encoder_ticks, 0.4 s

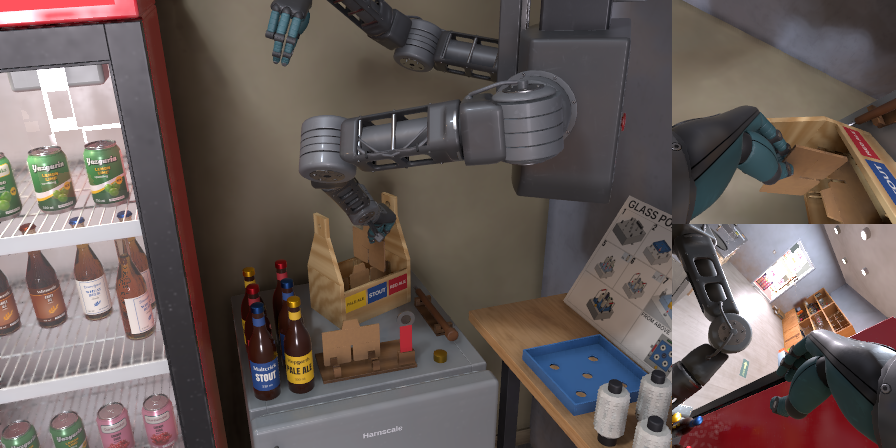R joints 96 7 -57 75 105 -75 -43, 496 145 703, 24 29 -93, -34 92 20, 30, tips 15 24 124, 23 69 125, 7 70 125, -10 40 66. L joints 83 6 -125 84 34 2 11, 452 -177 200, 41 -35 -84, 42 89 -16, 0, tips 14 -38 124, 23 -51 125, 7 -54 125, -10 -43 56. Torso joints 600. Base. Camera -74 1145 843, 40 -83 -39, -91 -41 -6
3140,2132,1396,2902,3242,1192,1557,30,15,24,124,23,69,125,7,70,125,-10,40,66,2990,2112,623,3008,2433,2072,2178,0,14,-38,124,23,-51,125,7,-54,125,-10,-43,56,600,0,0,2048

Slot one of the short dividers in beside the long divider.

3140,2132,1396,2902,3242,1192,1557,31,15,24,124,23,70,125,7,70,125,-10,40,66,2957,2100,617,2967,2421,2091,2167,0,18,-52,119,21,-43,122,6,-50,123,-10,-43,56,600,0,0,2048
